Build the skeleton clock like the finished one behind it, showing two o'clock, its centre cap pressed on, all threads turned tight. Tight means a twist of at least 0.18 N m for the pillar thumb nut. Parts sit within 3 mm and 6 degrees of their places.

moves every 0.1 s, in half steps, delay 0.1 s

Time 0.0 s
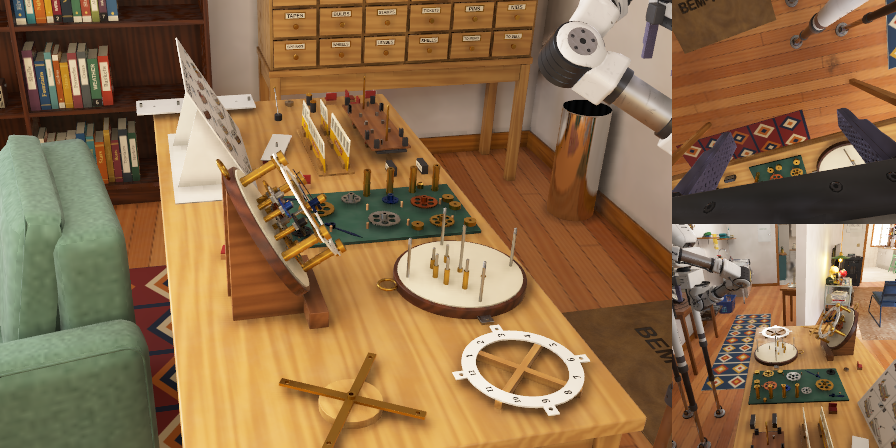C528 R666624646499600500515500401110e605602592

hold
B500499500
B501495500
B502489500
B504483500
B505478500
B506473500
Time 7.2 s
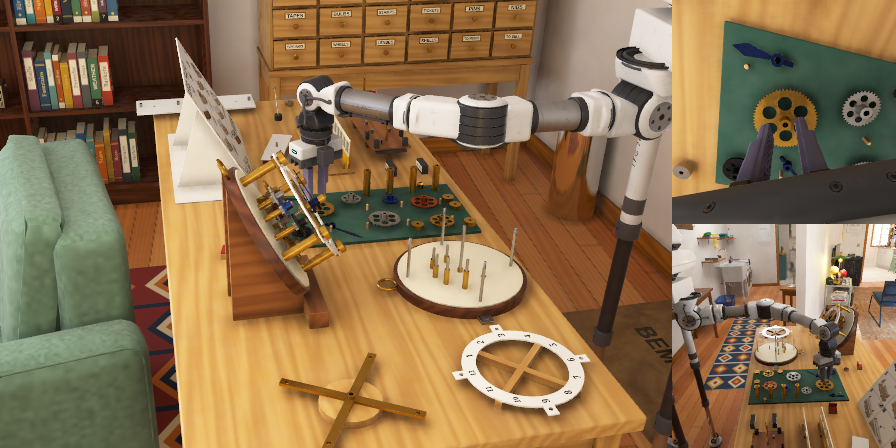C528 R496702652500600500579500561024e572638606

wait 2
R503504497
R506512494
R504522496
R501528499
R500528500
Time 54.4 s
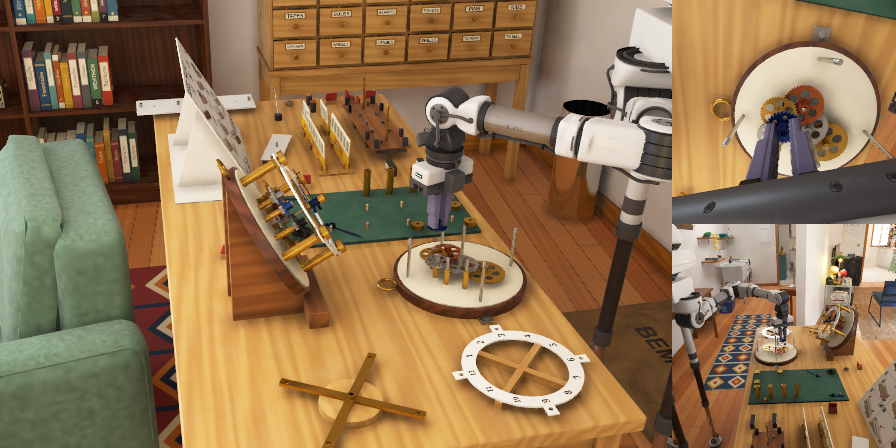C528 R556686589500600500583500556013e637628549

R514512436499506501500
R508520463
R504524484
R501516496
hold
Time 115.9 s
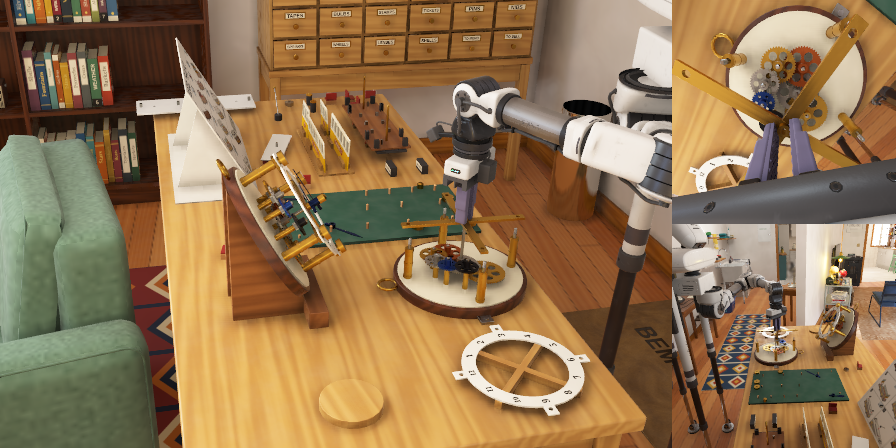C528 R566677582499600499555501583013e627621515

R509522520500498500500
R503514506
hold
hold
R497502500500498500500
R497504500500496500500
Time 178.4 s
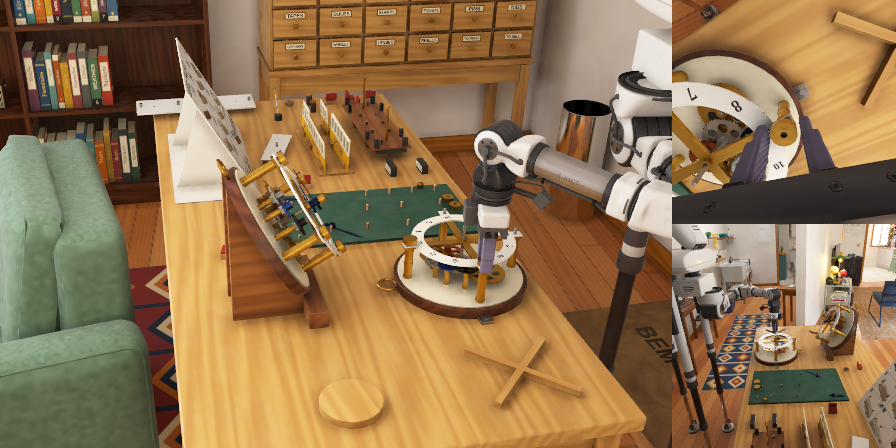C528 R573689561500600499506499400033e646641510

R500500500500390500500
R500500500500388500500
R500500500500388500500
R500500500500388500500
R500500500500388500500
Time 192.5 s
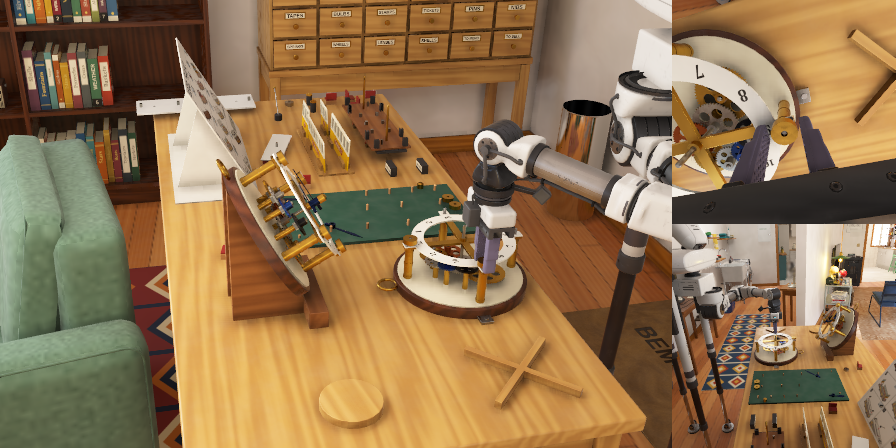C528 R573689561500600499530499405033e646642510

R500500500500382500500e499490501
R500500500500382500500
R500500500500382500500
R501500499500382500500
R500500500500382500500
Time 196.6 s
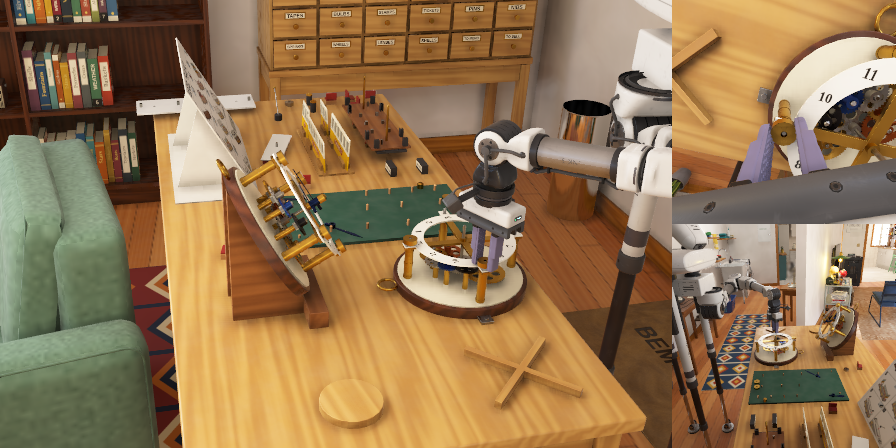C528 R573689561500600499441501581024e648623512

R500498500500608500500
R500498500500608500500
R500498500500610500500e494528497
R500498500501610499500
R500498500501610499500
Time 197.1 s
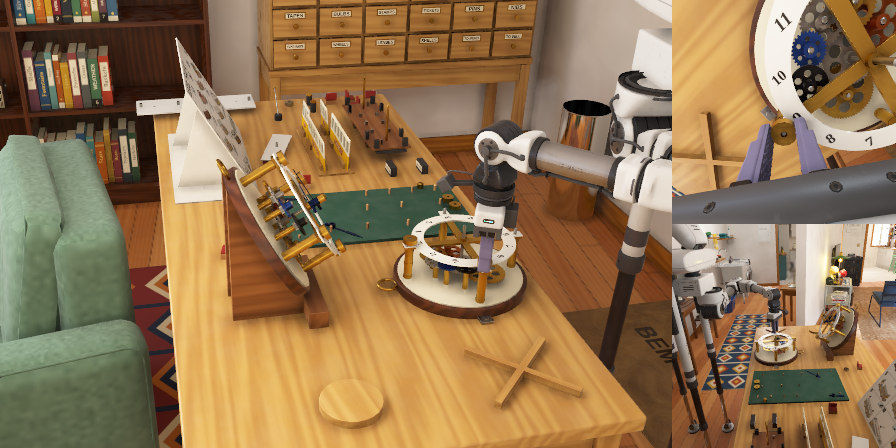C528 R573689561500600499534501594024e648629511

R500498500501610499500
R500498500501610499500
R500498500501608499500
R499498501501608499500
R500498500501610499500
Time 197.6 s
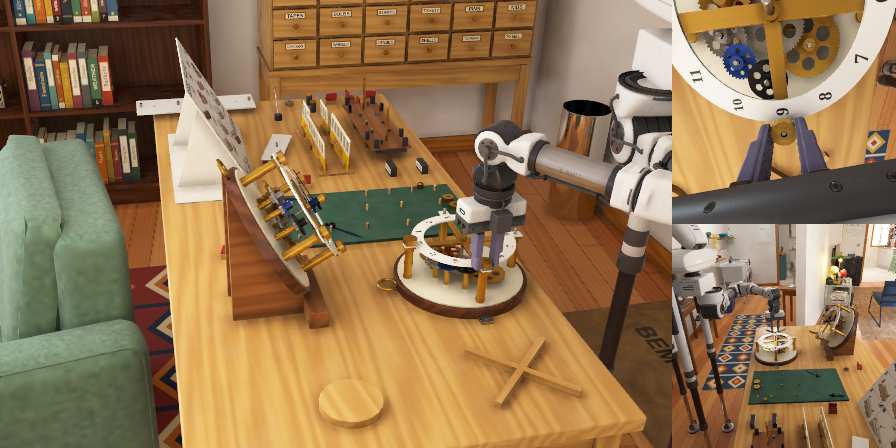C528 R573689561500600499597500526024e647635510

R500498500501610499500
R500498500501610499500
R500498500500610500500
R499498501500610500500
R499498501500608500500
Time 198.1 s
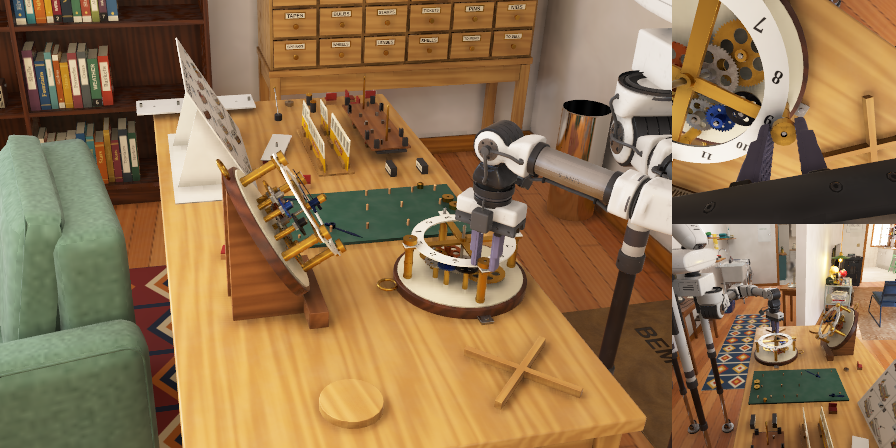C528 R573689561500600499575499434024e647639510

R500498500500608500500e494522500
R500498500501610499500
R500498500501610499500
R500498500500602500510
R499498501500566500509
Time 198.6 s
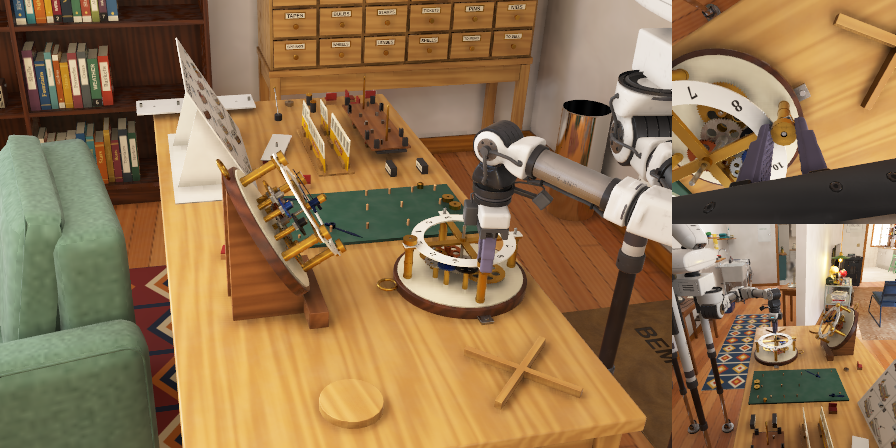C528 R573689561500600499489499401024e646644510

R499498501500528500500
hold
hold
hold
R501500499500492500500
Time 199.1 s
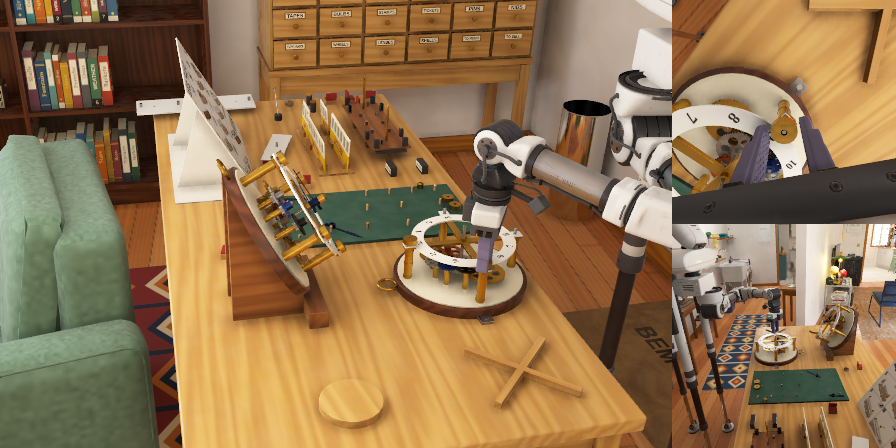C528 R573689561500600499468499405033e646644510

R501500499500456500500
R500500500500416500500
R500500500500394500500
R500500500500390500500
R500500500500390500500
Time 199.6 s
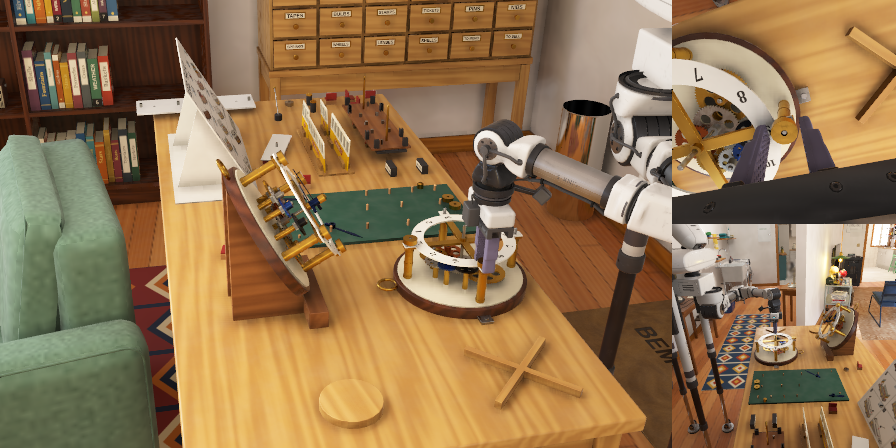C528 R573689561500600499526499404033e646642510

R501500501500390500500
R500500500500390500500e503490500
R500500500500390500500
R500500500500388500500
R500500500500388500500
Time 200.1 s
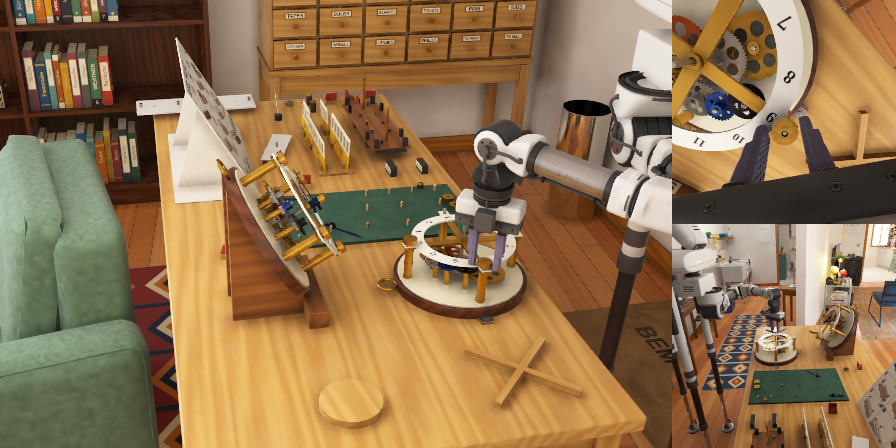C528 R573689561501600499595499468033e647639510

R500500500500390500500
R500500500500390500500e501486501
R500500500500390500500
R500500500499390501500
R501500499499390501500
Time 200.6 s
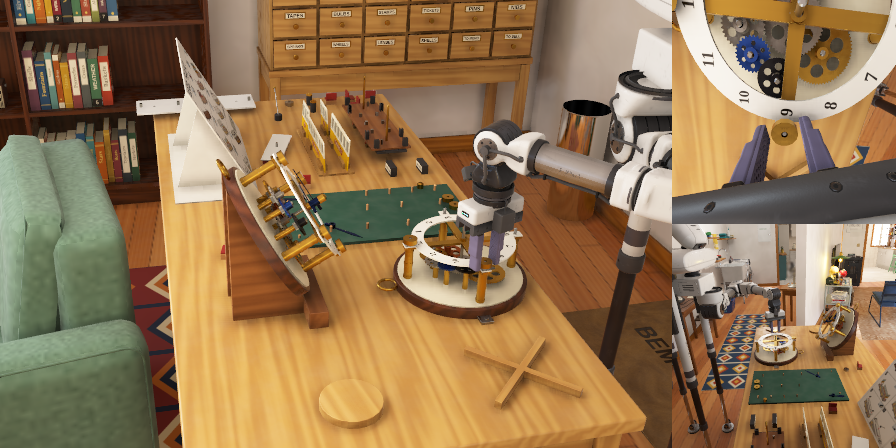C528 R573689561500600500579500561033e647634511

R500500500500390500500
R500500500500390500500
R500500500500390500500e499482504
R500500500500390500500
R500500500500388500500
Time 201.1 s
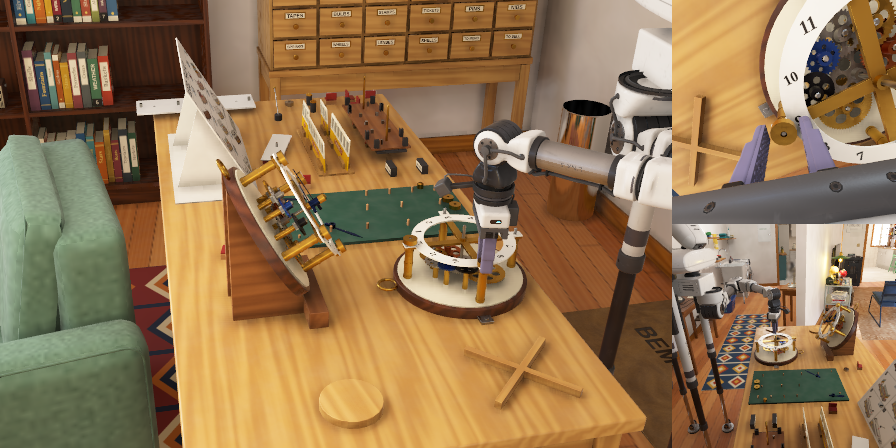C528 R573689561500600500484501599033e648627511

R500498500500388500500
R500498500500390500500
R500500500500390500500e500478506
R500500500500396500500
R500500500500434500500
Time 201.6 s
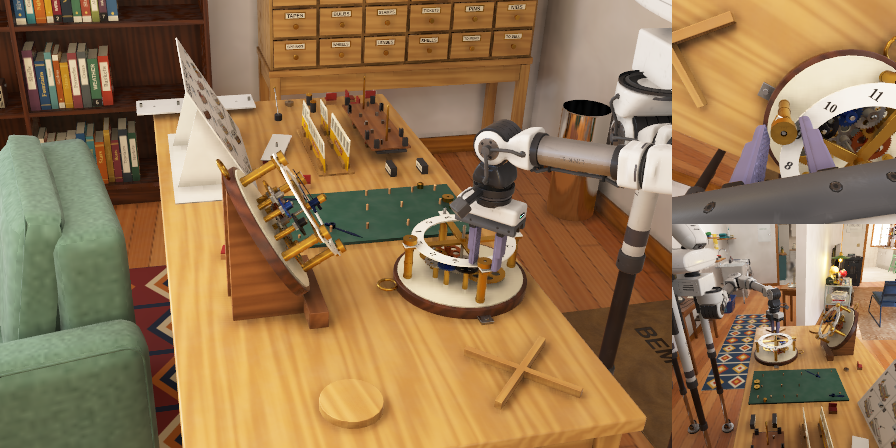C528 R573689561501600500413501550033e648622513

R500500500500474500500
hold
R500500500500500500467
hold
hold
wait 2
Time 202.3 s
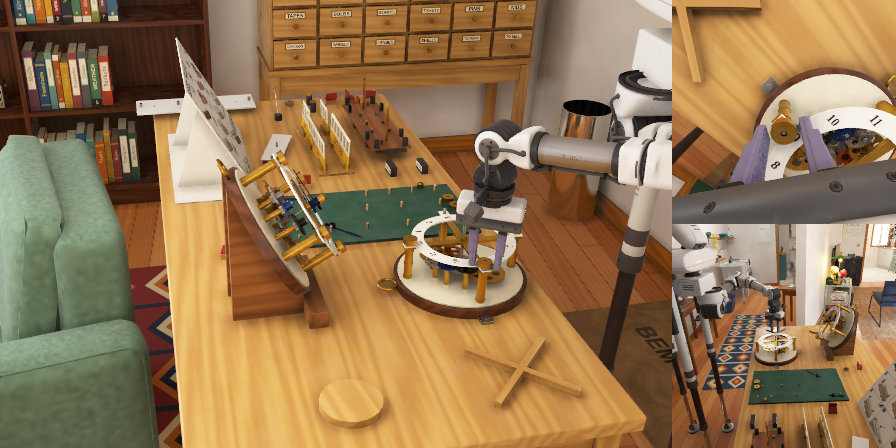C528 R573689561500600500405500531032e649620513

hold
hold
hold
R500500500500544500500
R500500500500588500500
R500500500500608500500
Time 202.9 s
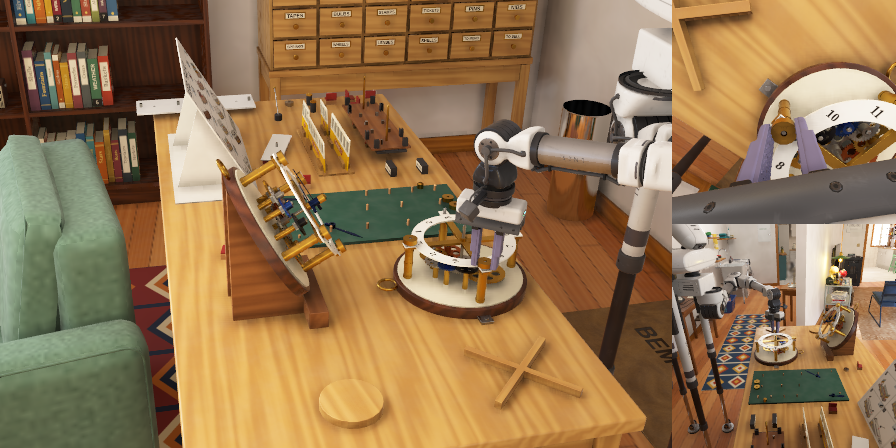C528 R573689561500600500413500549024e649620513

R500500500500610500500
R500500500500610500500e497532494
R500500500500610500500
R500500500500610500500
R500500500500612500500
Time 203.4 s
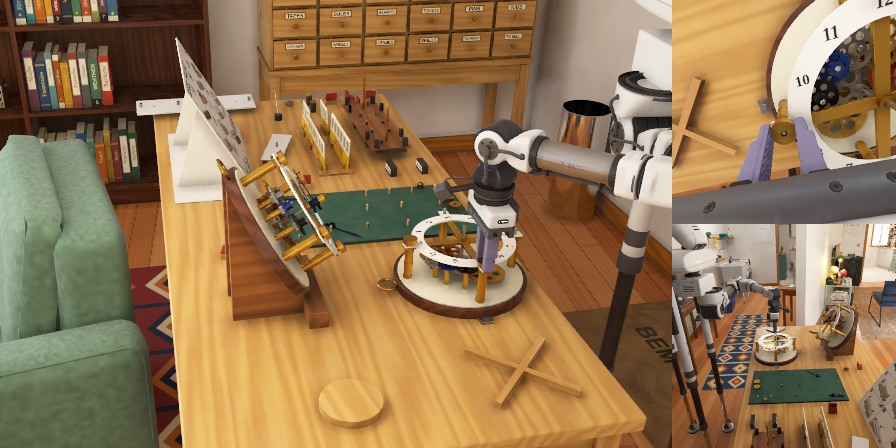C528 R573689561500600499502501600024e648629511

R499500501500612500500
R499500501500610500500
R499500501501610499500
R500500500501610499500
R500500500501610499500
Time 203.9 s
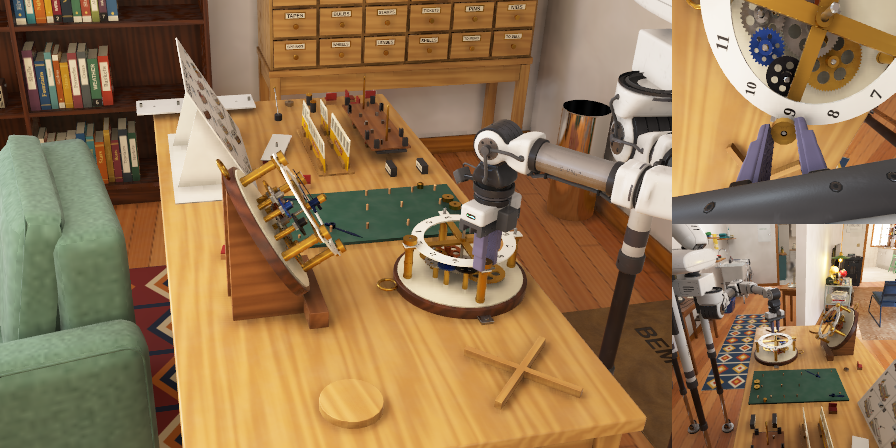C528 R573689561500600499578500562024e647633511

R499500501501610499500
R499500501501612499500
R499500501501608499500
R499500501501590499500
R500500500501572499500
